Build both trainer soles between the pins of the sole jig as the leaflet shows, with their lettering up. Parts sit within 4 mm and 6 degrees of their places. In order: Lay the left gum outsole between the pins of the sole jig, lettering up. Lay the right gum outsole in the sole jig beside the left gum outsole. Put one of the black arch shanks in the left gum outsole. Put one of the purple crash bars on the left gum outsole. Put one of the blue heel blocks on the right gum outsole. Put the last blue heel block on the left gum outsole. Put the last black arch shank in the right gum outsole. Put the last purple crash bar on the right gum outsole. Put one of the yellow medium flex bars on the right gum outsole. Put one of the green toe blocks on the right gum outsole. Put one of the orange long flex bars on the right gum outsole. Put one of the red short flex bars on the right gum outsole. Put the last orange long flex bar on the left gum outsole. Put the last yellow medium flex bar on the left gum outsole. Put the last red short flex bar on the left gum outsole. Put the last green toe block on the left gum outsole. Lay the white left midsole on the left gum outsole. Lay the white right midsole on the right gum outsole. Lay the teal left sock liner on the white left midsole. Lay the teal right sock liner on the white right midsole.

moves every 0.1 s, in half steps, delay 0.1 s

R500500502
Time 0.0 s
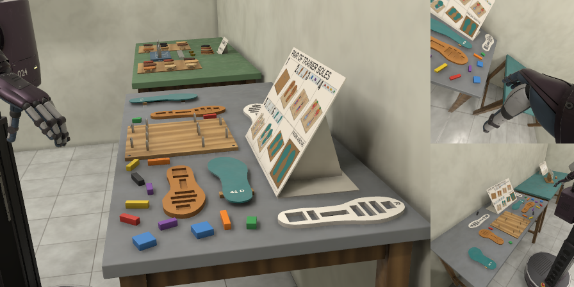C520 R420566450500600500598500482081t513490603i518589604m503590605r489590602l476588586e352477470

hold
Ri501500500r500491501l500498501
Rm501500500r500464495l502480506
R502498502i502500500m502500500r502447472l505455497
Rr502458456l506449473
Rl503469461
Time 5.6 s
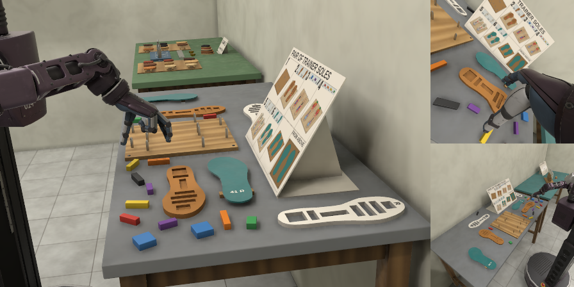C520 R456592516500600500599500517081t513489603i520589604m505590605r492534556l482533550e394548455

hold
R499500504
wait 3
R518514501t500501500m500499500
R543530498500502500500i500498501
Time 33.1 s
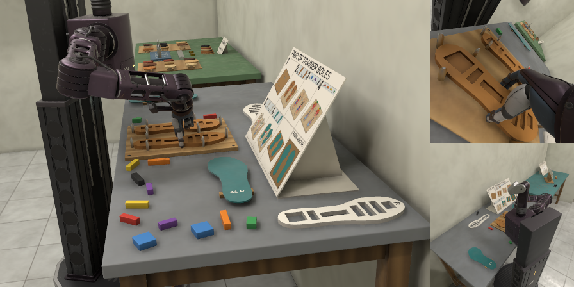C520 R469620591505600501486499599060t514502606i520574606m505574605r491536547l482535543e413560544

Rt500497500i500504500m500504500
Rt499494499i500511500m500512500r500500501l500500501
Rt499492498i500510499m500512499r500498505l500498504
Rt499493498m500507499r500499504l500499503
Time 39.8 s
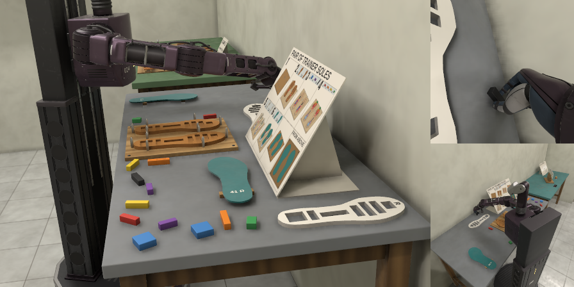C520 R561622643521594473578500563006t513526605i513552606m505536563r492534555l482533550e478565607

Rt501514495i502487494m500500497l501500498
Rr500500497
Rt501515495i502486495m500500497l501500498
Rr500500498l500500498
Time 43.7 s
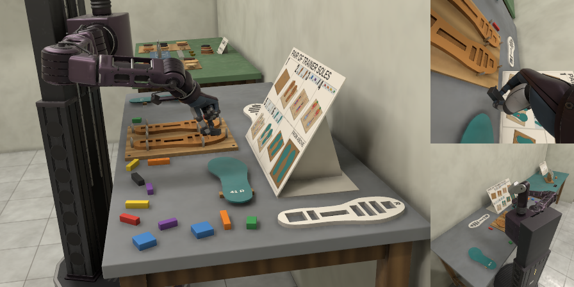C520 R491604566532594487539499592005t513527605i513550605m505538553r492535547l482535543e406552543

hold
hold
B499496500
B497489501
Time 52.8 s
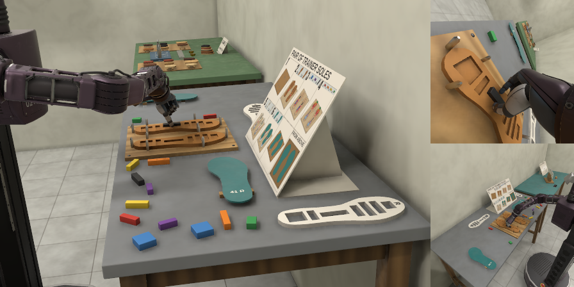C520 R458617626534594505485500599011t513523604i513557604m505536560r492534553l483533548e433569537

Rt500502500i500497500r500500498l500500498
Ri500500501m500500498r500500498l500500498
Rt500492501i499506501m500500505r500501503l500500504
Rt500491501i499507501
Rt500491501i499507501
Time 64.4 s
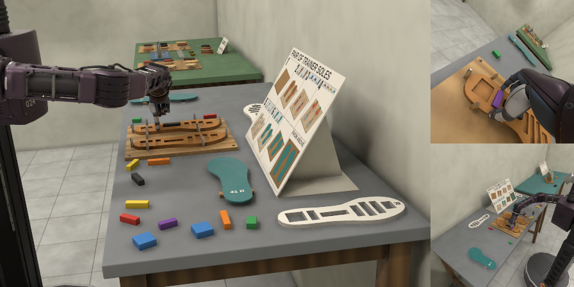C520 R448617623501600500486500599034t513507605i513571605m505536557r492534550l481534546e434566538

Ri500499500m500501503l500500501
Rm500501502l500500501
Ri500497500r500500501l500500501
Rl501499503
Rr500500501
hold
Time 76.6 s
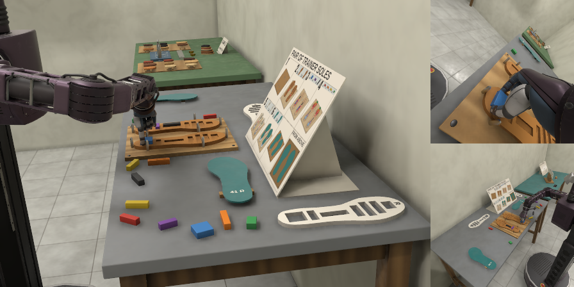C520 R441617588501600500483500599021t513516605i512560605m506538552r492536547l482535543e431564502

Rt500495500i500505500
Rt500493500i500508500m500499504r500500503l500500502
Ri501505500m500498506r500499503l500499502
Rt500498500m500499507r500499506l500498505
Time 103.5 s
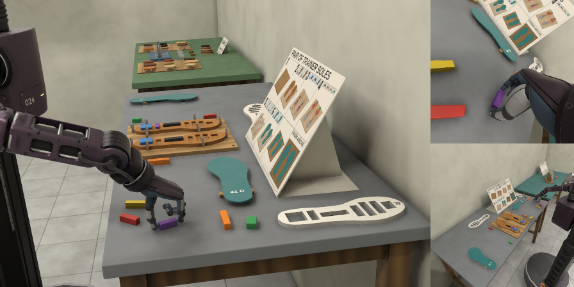C520 R470622474500600500589500545027t513512605i513567605m505537563r491534556l482533550e388555454

Rt500504500i500495500
Rt500504500i500495500
Rt500500499i500499500
Rt500505499i500494499m500500499r500500499l500500499
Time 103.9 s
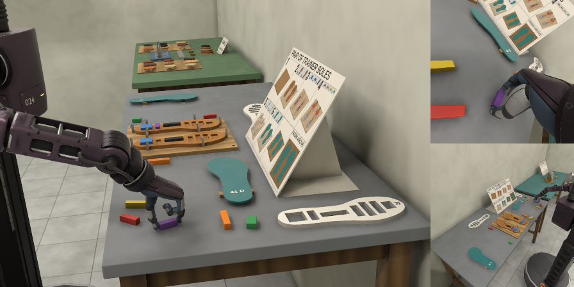C520 R470622474500600500589500545023t513515605i513563606m505537563r491534556l482533550e388555454

Rt500511498i501489498m500500497r500500497l500500498
Rt501514498i502486497l501500498
Rm500500497l501500498
Rt501514497i501486497m500500497r500500498l501500498
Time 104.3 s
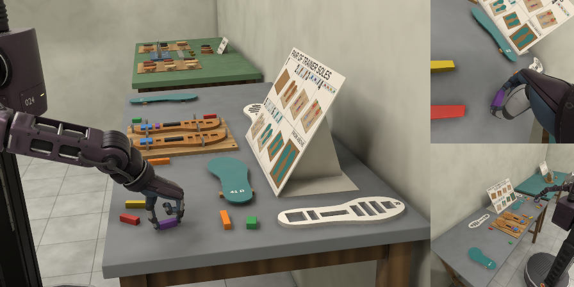C520 R470622474500600500589500545021t513516604i513561605m505537560r491534553l482533548e388555454

Ri501486497r500500498
Rm500500497r500500498l500500498
hold
R500494502m500500498r500500498l500500498
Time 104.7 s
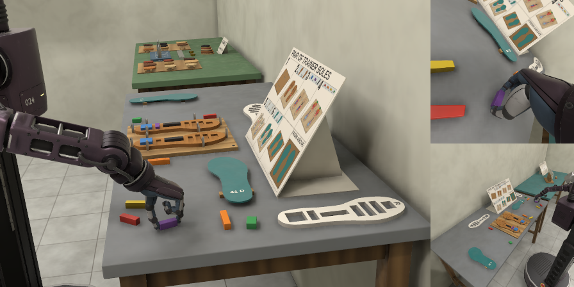C520 R470622474500600500589500545021t513516604i512561605m505537556r492534551l482533546e388555454

R500474502m500500498r500500498
R499450508500498500500
R494428527500492502500m500501498r500501498l500501499e493470495
R490416553502484502500e496464499
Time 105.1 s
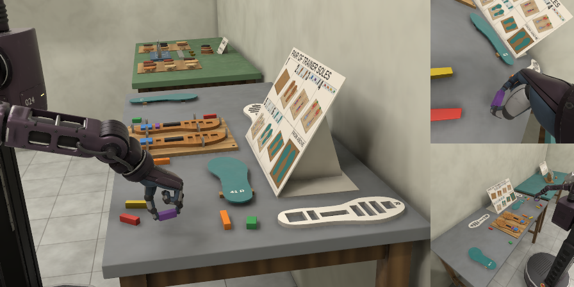C520 R470615475500600500589500546021t513516604i512561605m505537554r492534549l482533544e387553453

R488438585504474503500e506476503
R484470613504466503500e521490509
R482486625504462503500r500501499l500501499e532494515
R480488624505462505500e540490520
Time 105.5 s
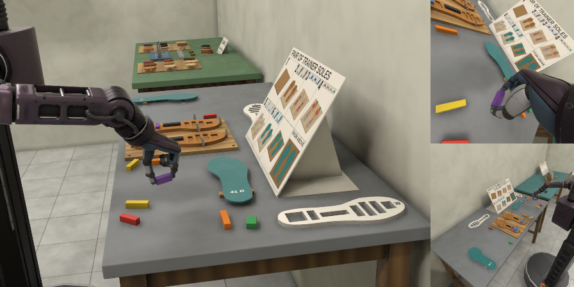C520 R467604494498600502578500563021t513516604i512561605m505538553r492535548l482534544e389548454

R480488626505462505500
R480490626503462505500
R482492625503462505500
R482494625503462505500e566498548
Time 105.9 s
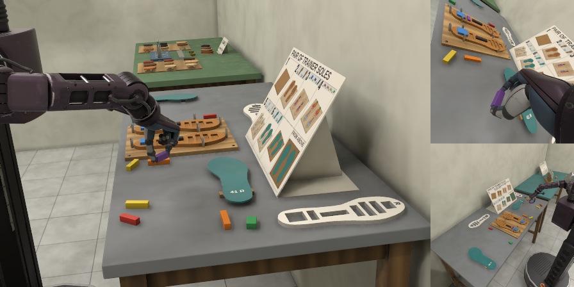C520 R463602521494600503557501582021t513516604i512561605m505538553r492535547l482535543e399546460

R480500624503462505500e569500556
R480504626503462505500e569506565
R480508624503462507500e568514573
R480510624503462507500e567516582
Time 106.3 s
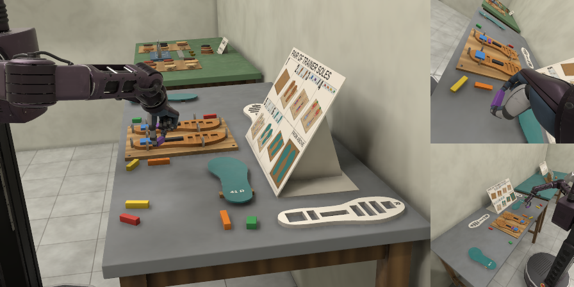C520 R459602547490599503531501595021t513516604i512561605m505538553r492535547l482535543e414547472

R482510625501462504500e562518590
R480510624501462504500e558520601
R480512622501464504500e551520608
R481516618501466504500
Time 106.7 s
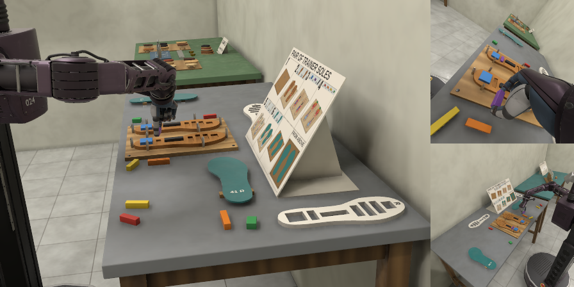C520 R455605574485599500503500600021t513516604i512561605m505538553r492535547l482535543e428550492

R486526585499474504500
R491532547500486502500
R495522520
R497508506502498498500
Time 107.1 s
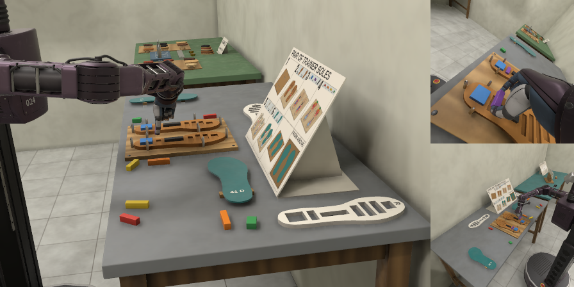C520 R452610589482598497487500599021t513516604i512561605m505538553r492535547l482535543e434556510

hold
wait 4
R500500500
hold
R498500500
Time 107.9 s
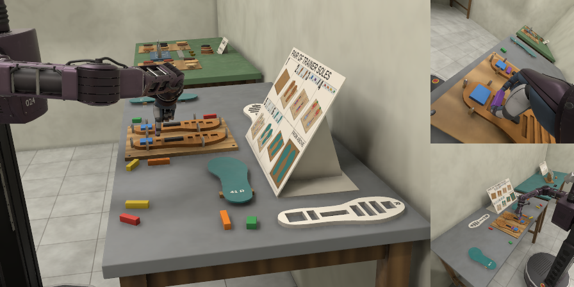C520 R453611589483598498486500599021t513516604i512561605m505538553r492535547l482535543e434557511

hold
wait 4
R499510504490500499500
R499520506484500498500
R497520506488498496500
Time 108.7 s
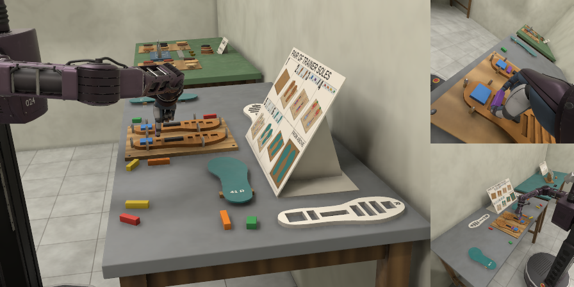C520 R453612589483598495486502599021t513516604i512561605m505538553r492535547l482535543e435557512

R498516502
R498512500498500500500
R498510502
R499506504
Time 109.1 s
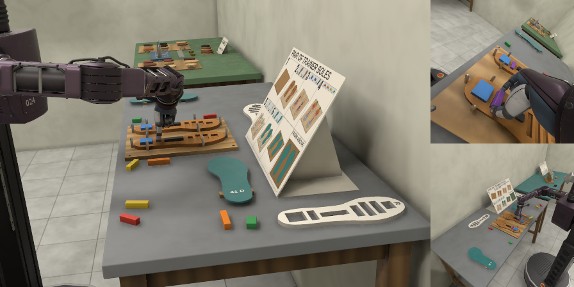C520 R453615589484598490486508599021t513516604i512561605m505538553r492535547l482535543e435558514

R501504504503500496500
R498504500511500481500
R491504495519500468500t500510499i501489498r500501500e493484452
R491502495514500476500t500504500i500497500r500501500e493486463
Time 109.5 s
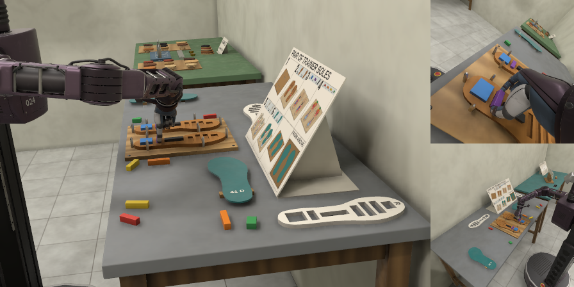C520 R453617590490599493486505599021t513516604i513561605m505538553r492535547l482535543e435558512

R494500497505500491500t500499500i500501500r500499500e496496483
Rt500497500i500503500r500499500
Rt500495500i500506500
Rt500492500i500509500m500499504r500500502l500500502
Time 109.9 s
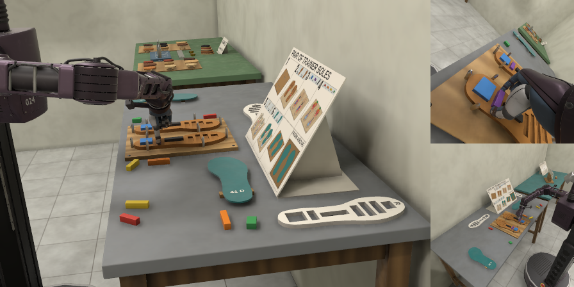C520 R452617589500600500487501599024t512514604i512563605m505538553r492535547l482535543e434556507

Rt501495500i501509500m500498506r500499505l500499503
Ri501507500m500499506l501498505
Ri500501500m500500505l500499503
Ri500498500r500500502
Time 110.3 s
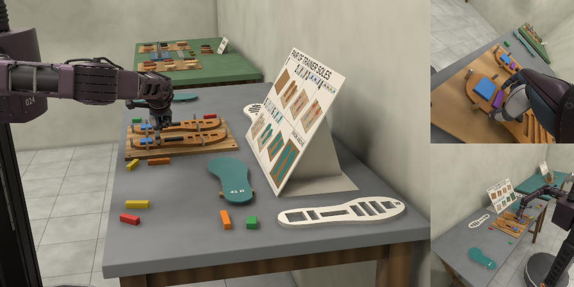C520 R452617589500600499487501599034t513508605i513573605m505536558r492534551l482534546e434556507

R500498502m500500502l500500501
Rr500500502
Rm500500501r500500502l501499502
R498498502l500500501
R498492502l500500501
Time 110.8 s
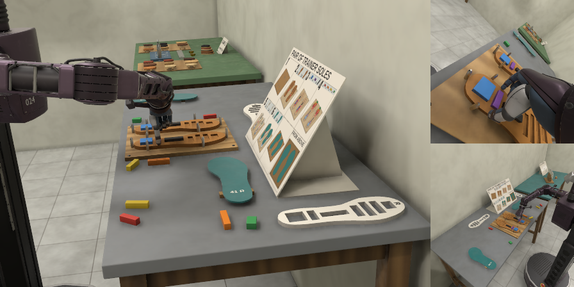C520 R452617589500600499487501599034t513508604i513571605m505536562r492534555l482533549e434556508

R498482502t500494500i500506500l500500501
R498462498500502500500t500493500i500507500
R498448486500508500500
R497452449500528500500e482444443
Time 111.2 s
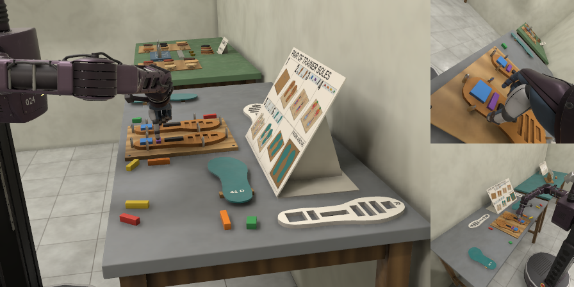C520 R452611589500600499488501599042t513502605i513577606m505536562r492534555l482533550e434554507

R497464413500550500500
R496474388500562500500
R495482382500564500500
R495486384500566500500
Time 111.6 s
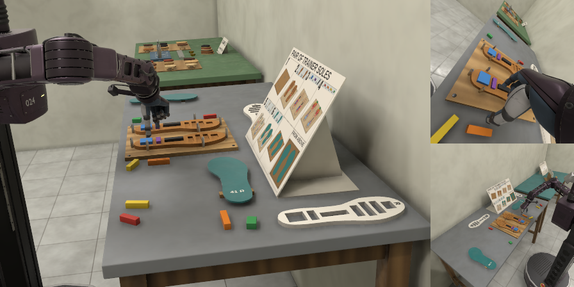C520 R452604569501600500525500597044t513500604i513578605m505536562r492534555l482533550e427541490

R496488386500566502500
R497492384500566502500
R497496384500566500500
R499502385498568500500
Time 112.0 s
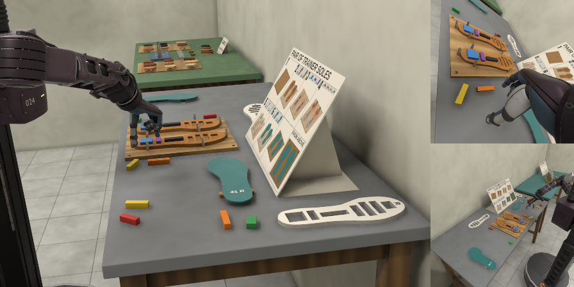C520 R451602544500600500567499574044t513500604i513578605m505536562r492534555l482533550e411537471

R499508383498568502500e423518442
R499512385498566502500e428518453
R496512386498566500500e425520457
R496512386498564500500e430524466
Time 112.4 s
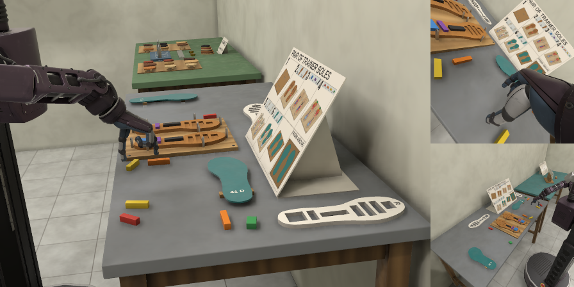C520 R450603518500600500594500533044t513500604i513578605m505536562r492534555l482533550e394541457

R497512393500560502500e441518475
R500516417500548502500
R500520445498532502500
R500514474498516500500
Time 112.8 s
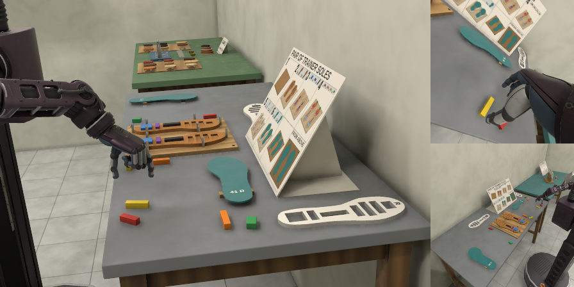C520 R450606498500600501600500494044t513500604i513578605m505536562r492534555l482533550e381545452

hold
R502500502498500500500
hold
R499502504
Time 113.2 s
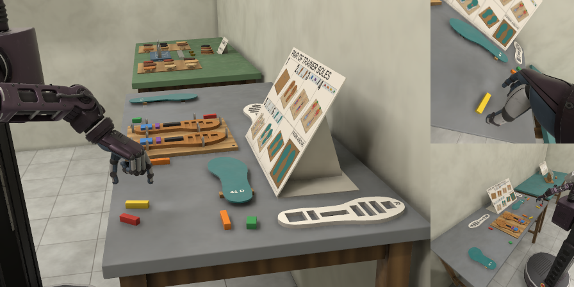C520 R450608496500600500599500490044t513500604i513578605m505536562r492534555l482533550e380546451

R501512506
R503528508
R503546508
R503556508
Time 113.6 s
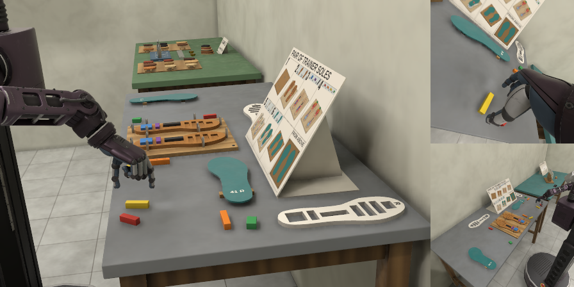C520 R450612497500600500599500490044t513500604i513578605m505536562r492534555l482533550e382547452

R501550506
R499536504
R500518502
hold
